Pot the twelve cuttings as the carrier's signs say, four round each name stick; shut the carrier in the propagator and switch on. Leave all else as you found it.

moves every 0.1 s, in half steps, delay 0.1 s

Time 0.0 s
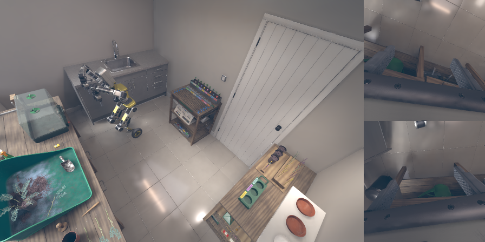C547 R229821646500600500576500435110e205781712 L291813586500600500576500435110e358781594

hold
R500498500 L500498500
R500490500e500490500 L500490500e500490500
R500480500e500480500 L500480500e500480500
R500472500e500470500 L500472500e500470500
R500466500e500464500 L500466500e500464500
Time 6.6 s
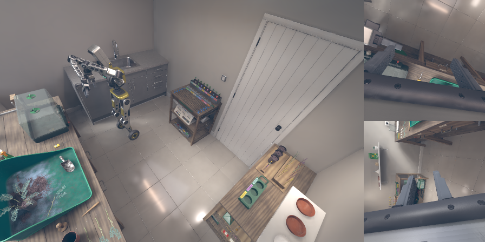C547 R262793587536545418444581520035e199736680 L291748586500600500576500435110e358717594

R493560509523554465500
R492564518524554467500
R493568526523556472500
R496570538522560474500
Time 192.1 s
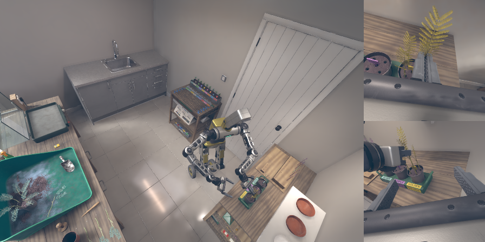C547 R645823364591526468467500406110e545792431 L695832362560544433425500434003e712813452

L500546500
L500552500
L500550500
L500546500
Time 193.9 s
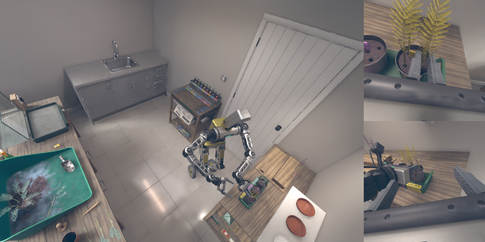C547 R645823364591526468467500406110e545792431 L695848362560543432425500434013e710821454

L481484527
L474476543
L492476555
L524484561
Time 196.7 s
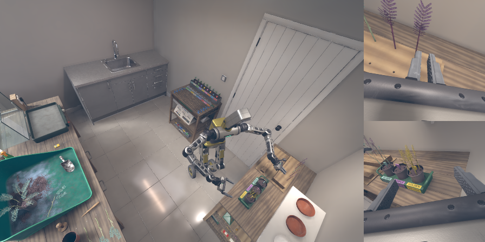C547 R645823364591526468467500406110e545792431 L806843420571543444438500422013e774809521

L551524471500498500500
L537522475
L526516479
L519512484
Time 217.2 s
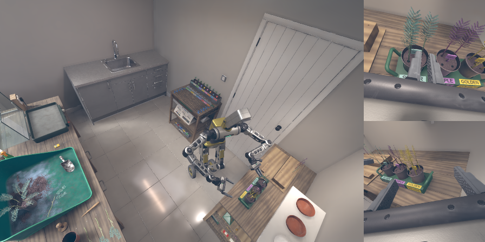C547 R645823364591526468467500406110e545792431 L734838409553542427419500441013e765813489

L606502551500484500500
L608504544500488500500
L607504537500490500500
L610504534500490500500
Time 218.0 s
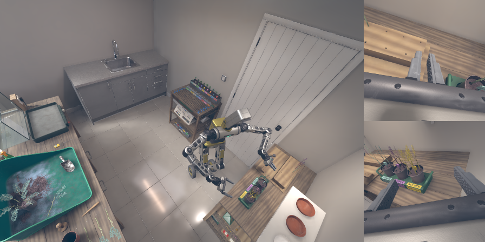C547 R645823364591526468467500406110e545792431 L780839427566542438432500427013e774805525

L608502535500492500500
L608504535500490500500
L608506535500490500500
L608504535500490500500
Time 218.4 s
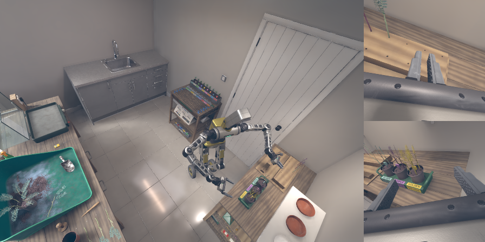C547 R645823364591526468467500406110e545792431 L803840434570542443437500422013e774802536

L608504535500490500500
L605506527500492500500
L599512517502494499500
L589518502500494500500
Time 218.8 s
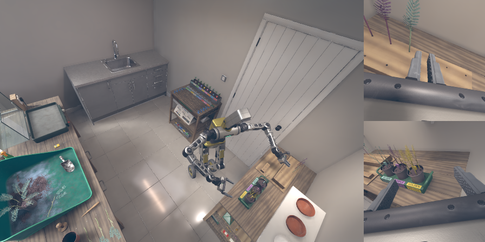C547 R645823364591526468467500406110e545792431 L827841441574542448442500418013e773801539

L574524486500496500500e508512454
L558524477e506510450
L544520474
L530518477
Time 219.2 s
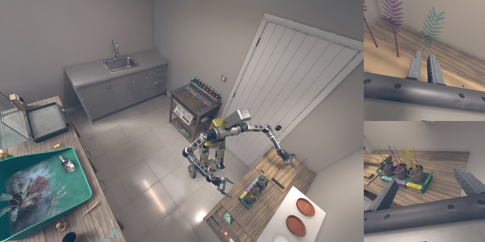C547 R645823364591526468467500406110e545792431 L844846439576542450445500417013e774803531

L521514483
L513510489
hold
hold
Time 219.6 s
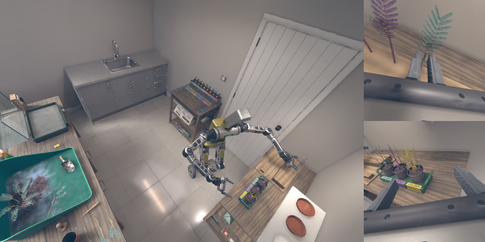C547 R645823364591526468467500406110e545792431 L849849436576542450445500417013e774805524

hold
L500500500500500500493
hold
hold
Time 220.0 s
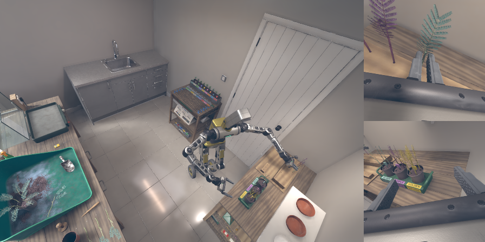C547 R645823364591526468467500406110e545792431 L849849435576542450445500417003e774805524

L500500500
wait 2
L500492500
L500480500
L500462500
L500446500
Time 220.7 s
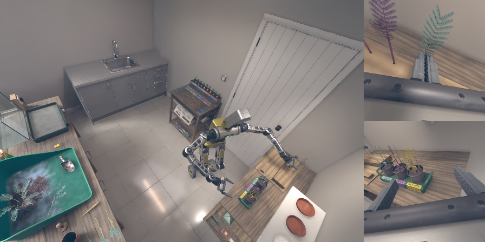C547 R645823364591526468467500406110e545792431 L849847435575542450445500417003e774805524

L500430500
L496418500
L481414495
L459418488500504500500
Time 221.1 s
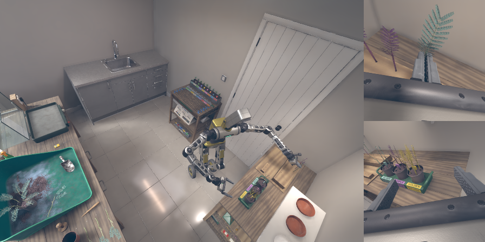C547 R645823364591526468467500406110e545792431 L849833435576542450445500417003e774801527

L436434484
L414458478500506500500
L401478472500506500500
L397492472500508500500
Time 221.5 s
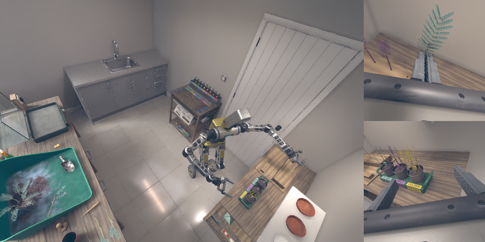C547 R645823364591526468467500406110e545792431 L835819432574542448442500418003e774798530

L394500471500508500500
L392502472500508500500
L391502470501508502500
L394502471501506502500e503496471
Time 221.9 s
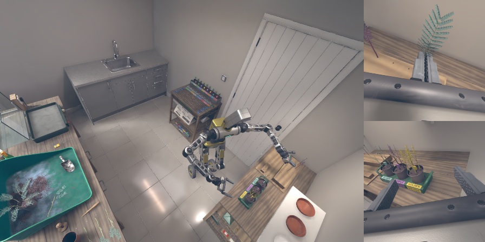C547 R645823364591526468467500406110e545792431 L813818426571542444438500422003e774799530

L394500471500506500500e502494463
L392500472500508500500
L392502472501508502500
L392500472501508502500
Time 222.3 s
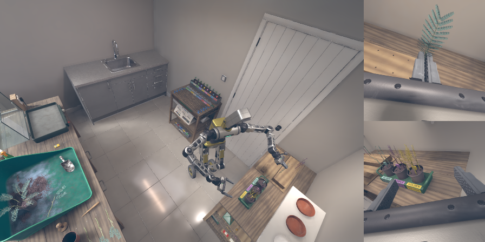C547 R645823364591526468467500406110e545792431 L789818421568542440434500425003e775798522

L391500470500508500500
L394500471500506500500
L394500471500506500500e484498422
L392500472500508500500
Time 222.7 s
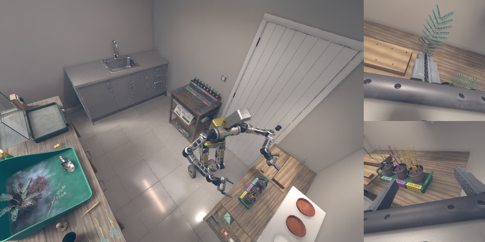C547 R645823364591526468467500406110e545792431 L766818415564543437430500429003e773799508

L392500472500508500500
L395502473501506502500
L407502472501506502500
L429500472500506500500
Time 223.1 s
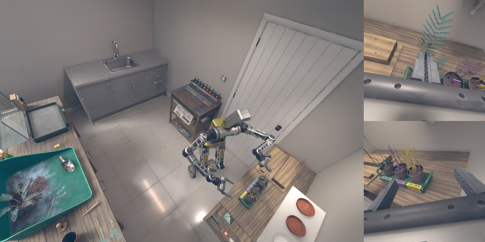C547 R645823364591526468467500406110e545792431 L743818409561543433426500433003e766799490

L462502470
L502504461500502500500
L521516460
L521532472
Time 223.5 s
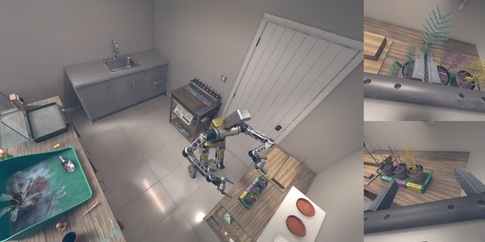C547 R645823364591526468467500406110e545792431 L734818402559543432424500435003e761800480

L512538487
L505530496
L500518500
L500508500
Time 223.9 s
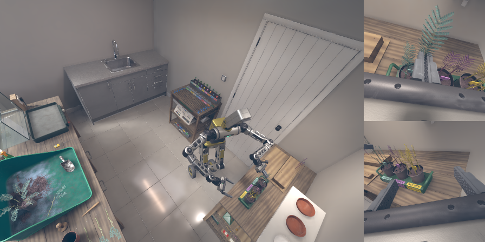C547 R645823364591526468467500406110e545792431 L737825398559543432424500435003e761803481

hold
hold
hold
L500508500
L500516500
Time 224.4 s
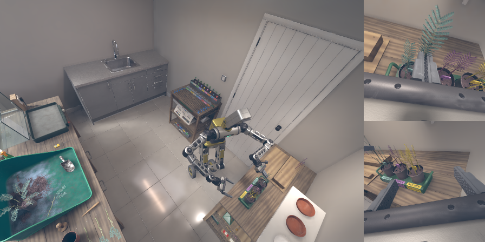C547 R645823364591526468467500406110e545792431 L737826398559543432424500435003e761804481

L500524500
L500528500
L500532500
L500538500e501510502
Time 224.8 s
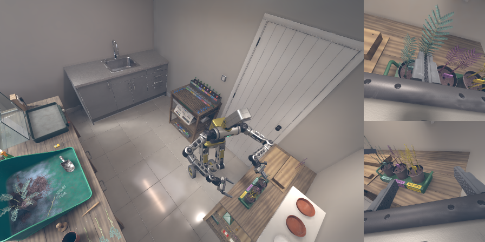C547 R645823364591526468467500406110e545792431 L737831398559543431424500435003e761806481

L500546500
L500550500
L498552501
L498546501
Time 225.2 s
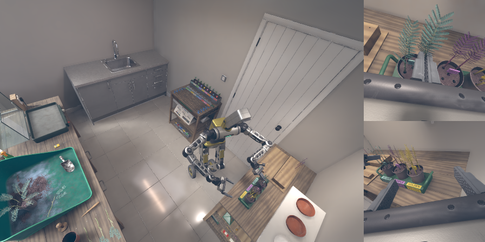C547 R645823364591526468467500406110e545792431 L737840398559543432424500435003e760809481

L500534500
L500522500
L500512500
hold
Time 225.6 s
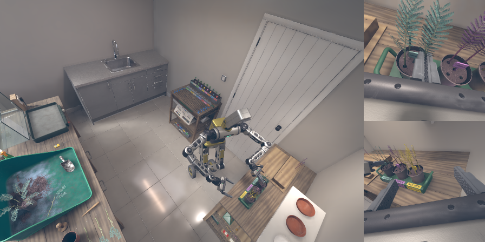C547 R645823364591526468467500406110e545792431 L737848398559543432424500435003e759813481

hold
L500500500500500500510
hold
hold
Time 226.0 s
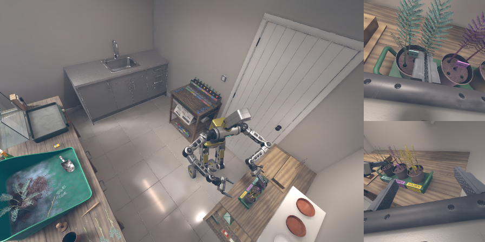C547 R645823364591526468467500406110e545792431 L737848398559543431424500435011e759813481

hold
hold
hold
L499498503
L493494509
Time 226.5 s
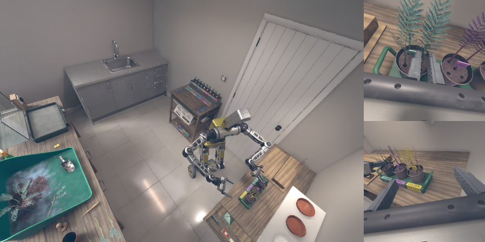C547 R645823364591526468467500406110e545792431 L737848398559543431424500435013e759813481

L486488519
L481480533
L485476544
L514480546502496499500
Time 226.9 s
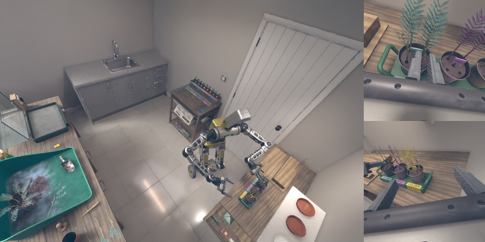C547 R645823364591526468467500406110e545792431 L734846402559543431424500435013e760813482

L549490543502492499500
L581496541500492500500
L599498543500492500500
L604498545500490500500
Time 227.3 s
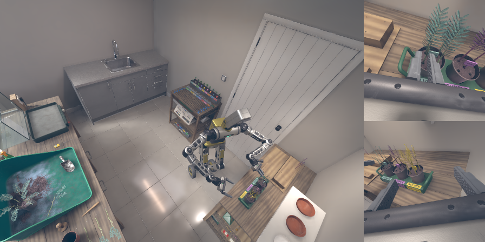C547 R645823364591526468467500406110e545792431 L743843411561543434427500432013e766810491

L603498543500490500500e529476585
L605498542500490500500
L605498542500490500500
L603500543500490500500
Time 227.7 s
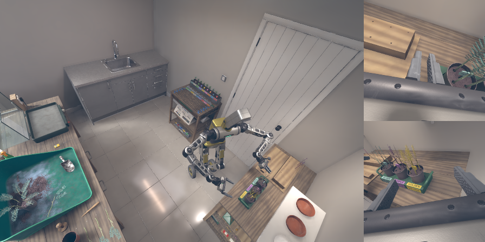C547 R645823364591526468467500406110e545792431 L766842421566543439432500427013e773806510

L603500543499492498500
L603498543499492498500
L603498543500490500500
L603498543500490500500
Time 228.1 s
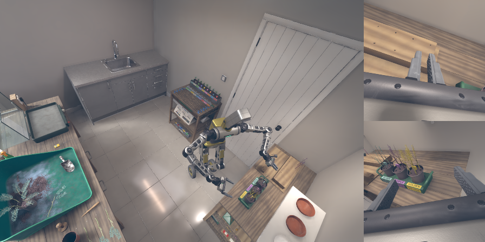C547 R645823364591526468467500406110e545792431 L788842430570543443437500423013e774803527

L604500545500490500500
L604500545500490500500
L603498543500490500500
L603498543500490500500
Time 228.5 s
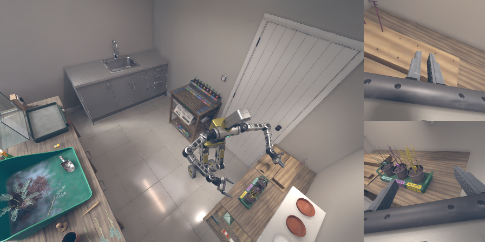C547 R645823364591526468467500406110e545792431 L810842439574543448443500418013e773801537

L603498543500492500500
L603498543500492500500
L602500541499490498500
L598506530499492498500
